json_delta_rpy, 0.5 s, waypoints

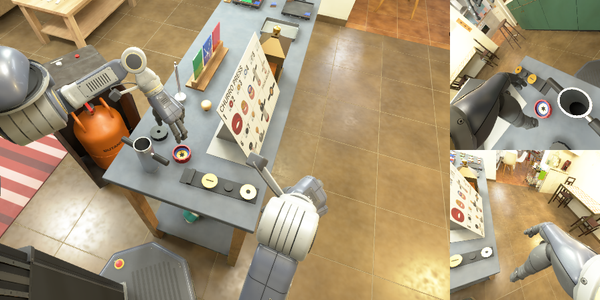R 526 -31 327, -6 29 -96, 97 24 1, 96, tips 15 -9 124, 24 102 126, 6 103 125, -10 40 66, -21 39 60. L 324 339 174, 0 1 -100, -52 85 0, 80, tips 15 1 125, 24 -94 125, 6 -94 126, -10 -41 65, -22 -39 59. Base. Camera 309 -202 874, 19 50 -84, 95 -31 3

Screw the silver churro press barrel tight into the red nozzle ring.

{"right": {"position": {"x": -65.6, "y": 158.5, "z": -116.3}, "rotation": {"roll": 14.2, "pitch": 2.9, "yaw": 11.7}, "thumb": {"thumb_x": 0.1, "thumb_y": -0.1, "thumb_z": 0.1}, "index": {"index_x": 0.1, "index_y": 1.7, "index_z": -0.2}, "middle": {"middle_x": 0.0, "middle_y": -0.5, "middle_z": -0.2}, "ring": {"ring_x": -0.1, "ring_y": -0.1, "ring_z": 0.0}, "little": {"little_x": 0.4, "little_y": 0.0, "little_z": 0.4}}, "left": {"position": {"x": -45.2, "y": -2.9, "z": 20.2}, "rotation": {"roll": -0.3, "pitch": 0.0, "yaw": 12.3}, "grip": 0.84, "thumb": {"thumb_x": 0.1, "thumb_y": -0.2, "thumb_z": -0.1}, "index": {"index_x": 0.0, "index_y": -0.2, "index_z": 0.0}, "middle": {"middle_x": 0.0, "middle_y": -0.5, "middle_z": -0.1}, "ring": {"ring_x": 0.0, "ring_y": 0.0, "ring_z": 0.8}, "little": {"little_x": 0.3, "little_y": 0.0, "little_z": 0.0}}, "base": {"forward": 0.1, "left": -0.2, "turn_left": 0.0}}
